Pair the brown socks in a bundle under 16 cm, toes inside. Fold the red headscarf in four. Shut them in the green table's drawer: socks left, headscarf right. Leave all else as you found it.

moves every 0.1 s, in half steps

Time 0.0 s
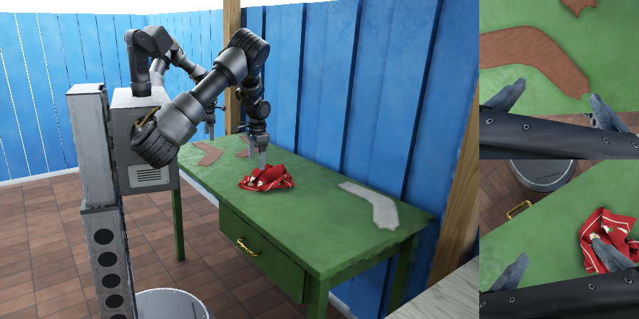C521 R516627563500600500471500596110e507518512 L459637681500600500530500405110e412526673

hold
R500496500 L500496500
R500488500e500488500 L500488500e500488500
R500476500e500476500 L500474500e500474500
R500462500e500462500 L500462498e500462500
R500454498e500456498 L500454498e500456498
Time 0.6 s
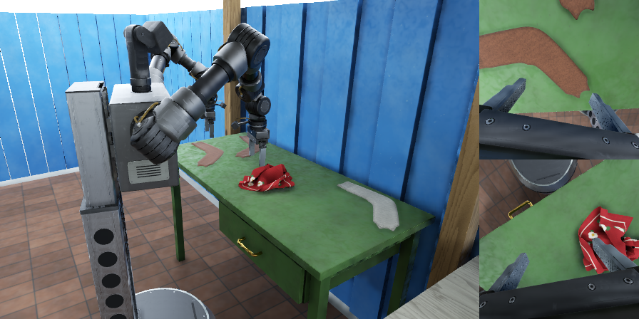C521 R517623563500600500471500596110e506513512 L459632681500600500530500404110e412522672

R500444498e497450496 L500444500e497450496
R500448498e497452496 L500448500e498452498
R500454500e500456500 L500454500e500456500
R500458500e500458502 L500458498e500458502
R500456500e500456502 L500456500e500456500
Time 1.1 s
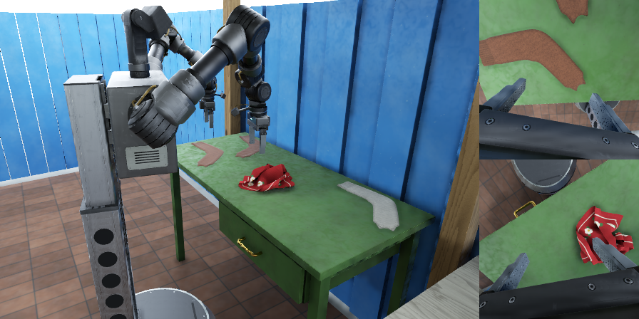C521 R517610563500600500471500596110e506501511 L459620681500600500530500404110e411510672

R500456500e500456500 L500456500e500456500
R500456500e500456500 L500456500e500456500
R500456500e500456500 L500454498e500456500
R500456498e500456500 L500456498e500456500
R500456498e500456500 L500456500e500456500
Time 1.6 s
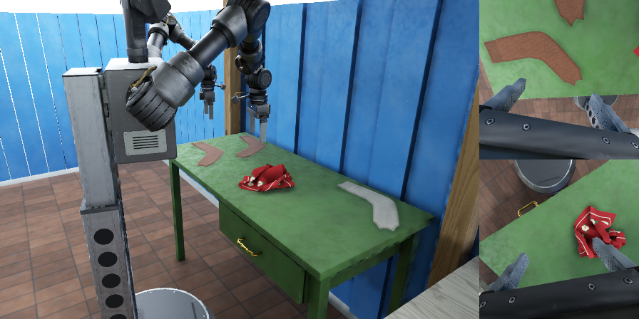C521 R517599563500600500471500596110e506490511 L459608681500600500530500404110e411498672

R500458500e500456500 L500458500e502458500
R500458500e500458500 L500458500e500458500
R500460500e500460500 L500460500e500458500
R500460500e500460500 L500458500e500460500
R500460500e500460500 L500458498e500460500
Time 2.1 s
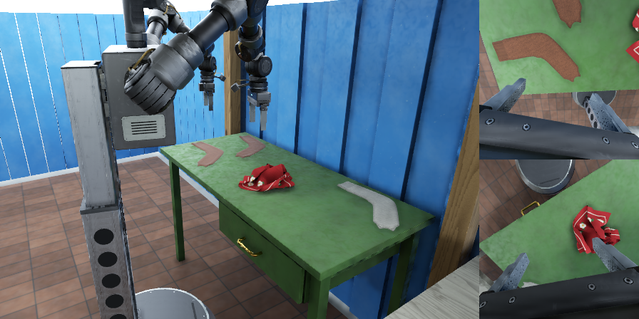C521 R517588563500600500471500596110e506479511 L459597681500600500530500404110e411487672

R500464498e502462502 L500466498e502464502
R500474498e505468505 L500476500e505470505
R500488500 L500488500
hold
hold
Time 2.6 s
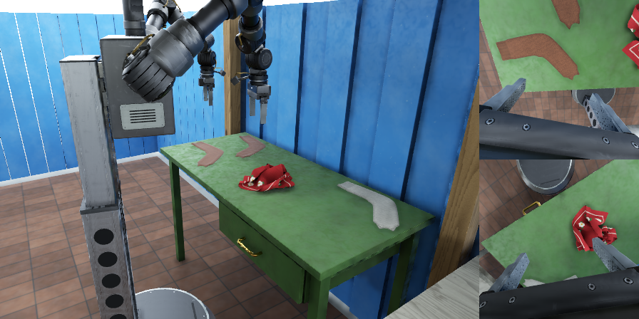C521 R516583563500600500471500596110e507473512 L459593681500600500530500404110e412482673

hold
hold
hold
L498498500
L495500505
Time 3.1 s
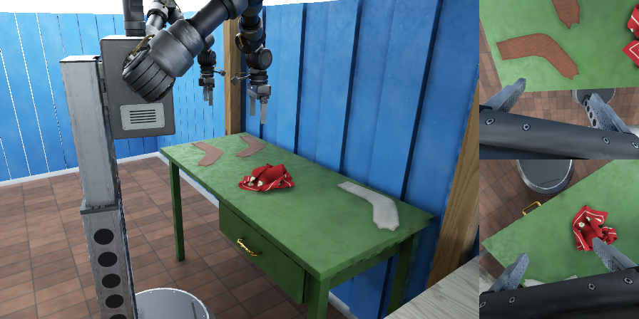C521 R516582563500600500471500596110e507473512 L459592681500600500530500404110e412481673

L488504510500498498500
L481508516499498496500
L473512519497498496500e458524514
L465518521497498494500e450530515
L461528521497498494500e444540518
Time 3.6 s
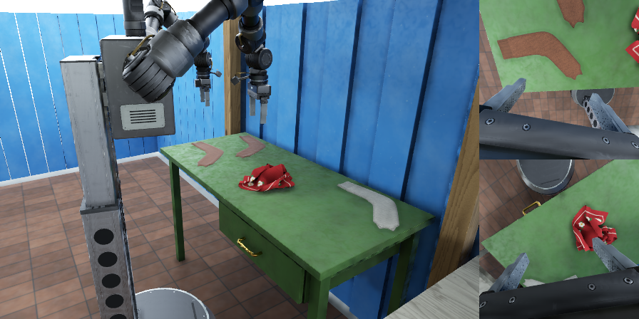C521 R517582563500600500471500596110e507473512 L454595685503600498531498405110e404486675

L459538518495500495500e441550519
L457550512493502493500e439564520
L458560502491504494500e441576519
L464570490489508494500e444586518
L473582476487512494500e457596518
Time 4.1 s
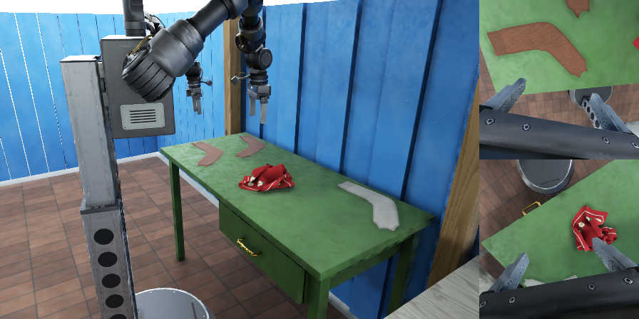C521 R516582563500600500471500596110e507473512 L443609687509599491528489405110e388503680

L485592462484518493500e466608516
L501596449484522493500e480616514
L518600432484528491500e498624511
L533600417484536491500
L549594403484544491500e543624504
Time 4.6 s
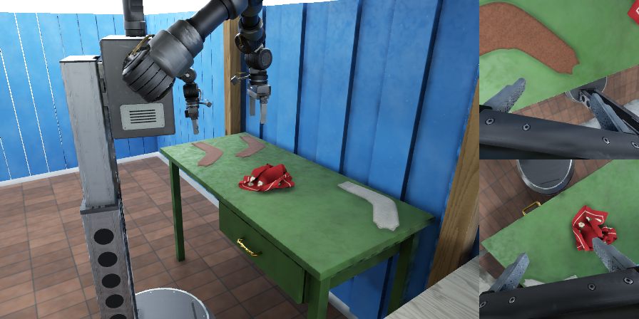C521 R516582563500600500471500596110e507473512 L445634673512596474505473404110e385533684

L560584395484550491500e565616500
L575572390488556488500e585602496
L581560389492560487500e602590491
L586546394496564489500e615574485
L587532400500568488500e629556480
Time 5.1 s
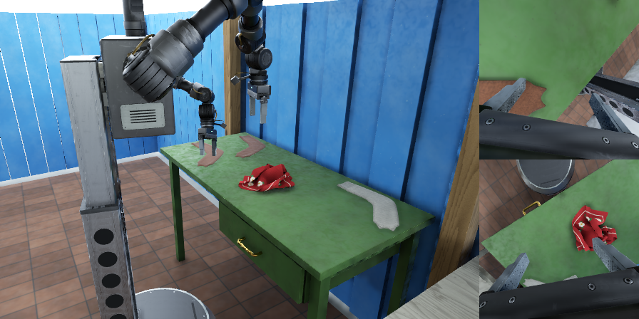C521 R517582563500600500471500596110e507473512 L463652645503592460455466418110e408559682

R500500498 L587520411504570487500e634536475
L584510425510572486500e635518471
L583504442514570487500e636500465
L582498460520568488500e635486459
L582492481526562489500e630474454
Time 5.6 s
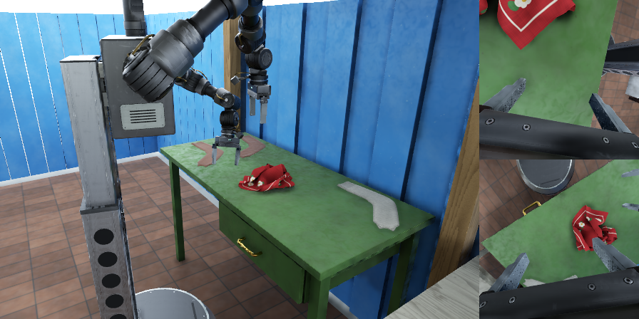C521 R517582563500600500471500596110e507473512 L484655627491595471411479459110e442562673

L583488497532558488500e617464452
L581482511537550489500e607458450
L582476523539544489500e594454450
L579472530537538489500e579456453
L573470531535532489500e567456455
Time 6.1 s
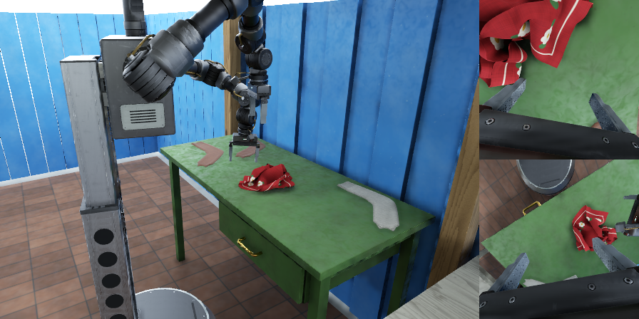C521 R517582563500600500471500596110e507473512 L506650631495600505400495497110e468552661

L563470531531526492500e554464460
L554470527527522493500e542468466
L542474521521516494500e533474471
L529480515515510495500
L516488507508506497500
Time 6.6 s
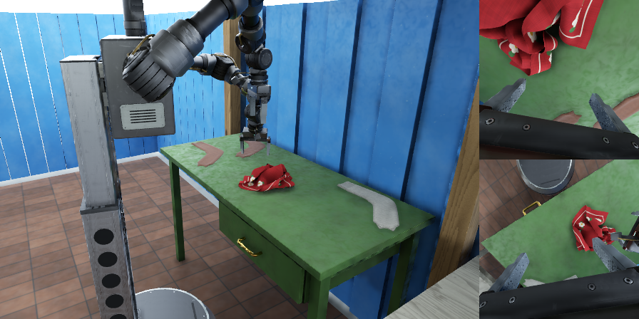C521 R517582563500600500471500596110e507473512 L519643637503596526401500515110e478544652

hold
L500500500500500500500
hold
hold
R499514504504538501496e532526486
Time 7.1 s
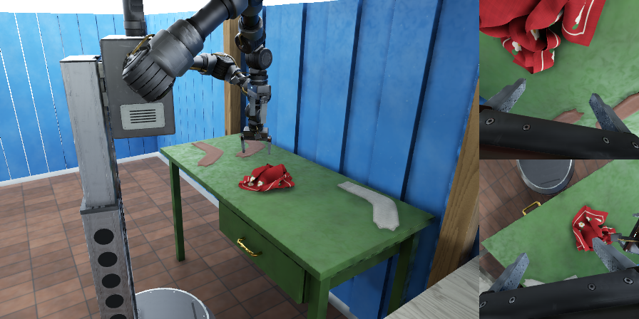C521 R516582563500600500471500596110e507473512 L519642637504596527401500515110e479544652

R496526509510574500493e549544481
R496534511512594500500e546546485
R496534511512594500496e533538494
R492534512513594502500e528538499
R492534514513594502497e523538502
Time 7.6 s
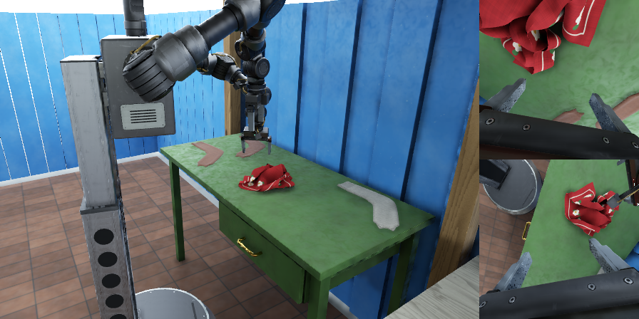C521 R515590566503600508544491589099e517483509 L519643637504596527401500515110e479544652

R492534514512594500500
R494534511512594500496
R494534513512594500500
R494534513513594502497
R494534513515594503500
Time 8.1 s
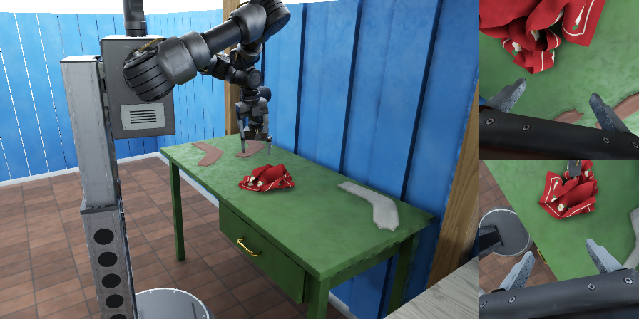C521 R514599570512598513595485526089e520494513 L519642637504596527401500515110e479544652

R494534511517594505496e506538519
R494534511520592510500
R494534511523590514497
R494534511527590515500
R496534511527590515496
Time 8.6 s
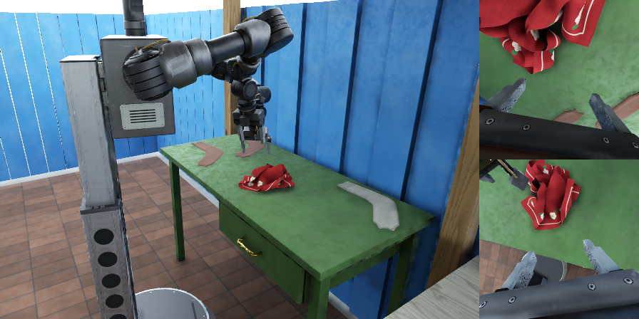C521 R512608573516597519584497446082e524506514 L519643637504596527401500515110e479544652

R494534511527590515500
R494534513527590515497e507546505
R494534513527590513500e502544510
R494532513527590513496
R492532512525590516500
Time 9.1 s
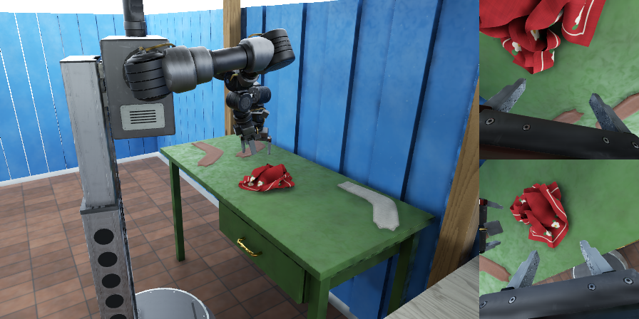C521 R511617576523593527519523405071e526519515 L519643637504596527401500515110e479544652

R494534511528590517497
R494534511530590521500
R494534511531586525496
R494534511534584528500e504558489
R496534511536582530497e507562480
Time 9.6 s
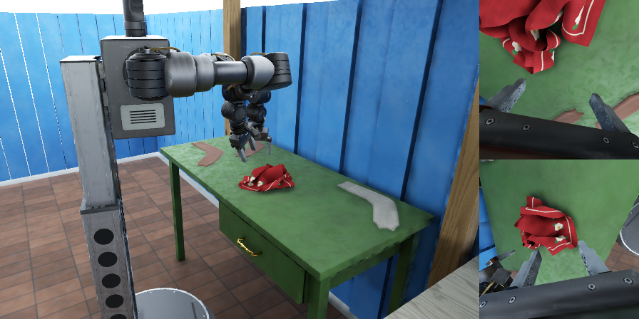C521 R510626579528591532443542429064e526535516 L519642637504596527401500515110e479544652

R496534511538582530500e508566476
R494536511538582530496e502570479
R494534513538582532500
R492534514538582532497
R494532511538580532500
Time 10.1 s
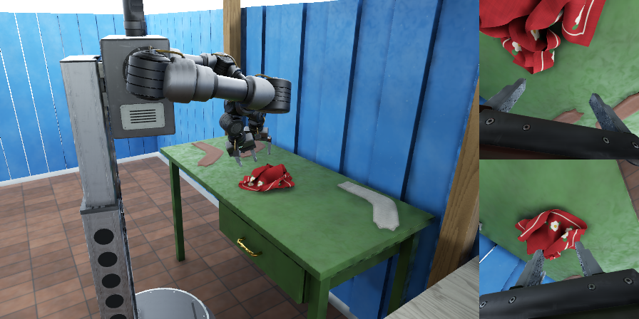C521 R508634583530586541405533502054e527553510 L519643637504596527401500515110e479544652

R494534511538580530496e484576481
R494534511538582530500e479576484
R492532512536576528500e473574487
R495520507524548518500
R498508502510520508500
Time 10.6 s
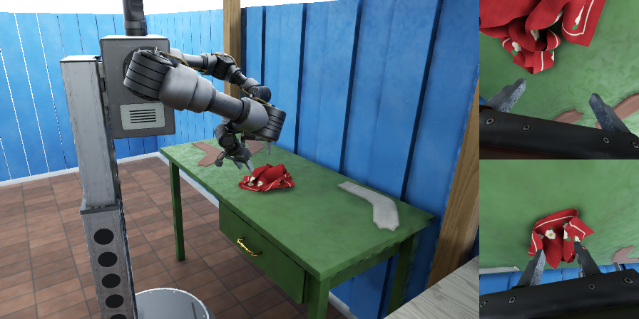C521 R507642585538581544423501564050e521571506 L519643637504596527401500515110e479544652

hold
hold
hold
B500500505
B500500514
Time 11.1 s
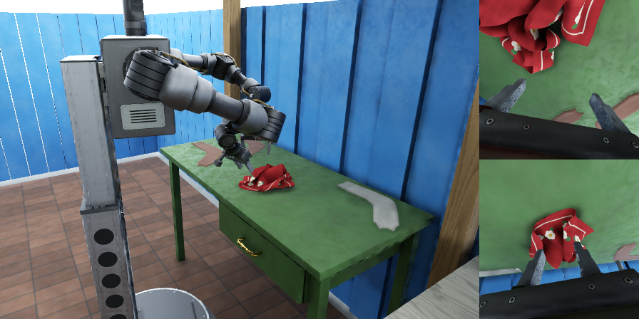C521 R507642586537581544424500565050e521571506 L519642638504596527401500515110e478544652

B500500525
L496500503 B500500535
B500500544
R498500502 B500500553
B500500560
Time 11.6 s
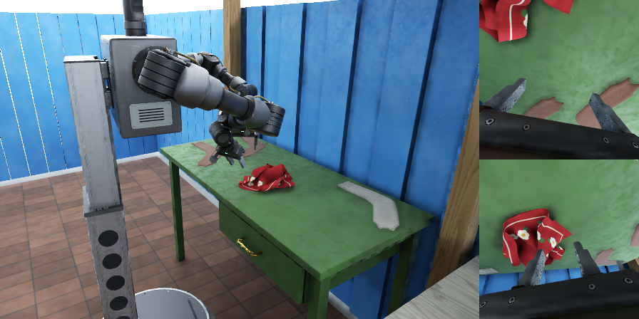C521 R496642600531581549415500553050e523571521 L500643653500596527400500500110e461544660

L498498500 B500500568
R498498500 B500500574
R498498500500498500500 B500500579
L498500500 B500500582
R498500500 L498500500 B500500585
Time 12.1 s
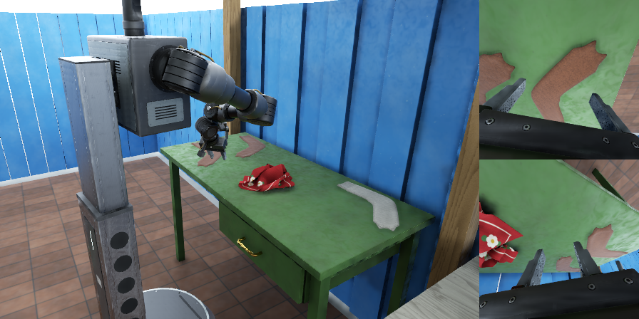C521 R472642621515581556404500527050e520571551 L462642673492596526404500473110e423544669

B500500585
B500500585
B500500584
B500500583
B500500578
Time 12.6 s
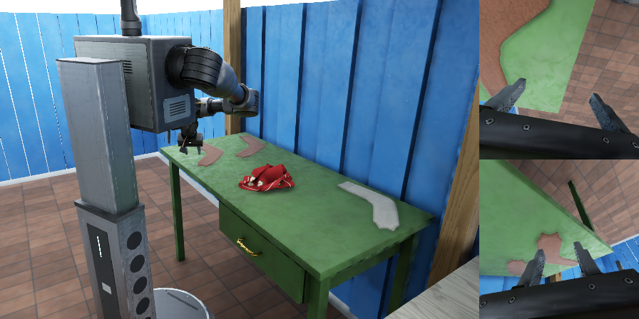C521 R440642635498581558400500497050e506571583 L415642681485596523416500445110e379544667

B500500573
B500500565
B500500559
R504500499 B500500551
L502500500 B500500542
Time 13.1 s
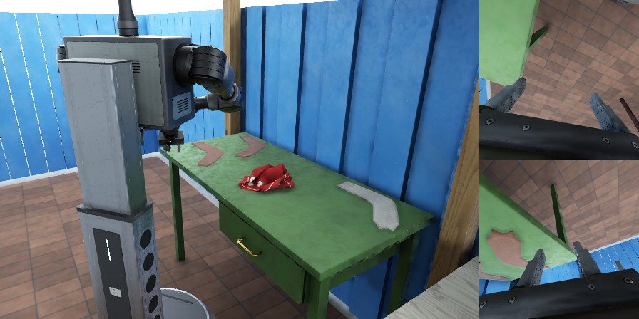C521 R416642639486581556403500476050e490571603 L381642679481596519430500429110e347544656

B500500533
L504500499 B500500523
L504498499 B500500512
R504498499500502500500 L506498501 B502500504
L504498501 B510500500
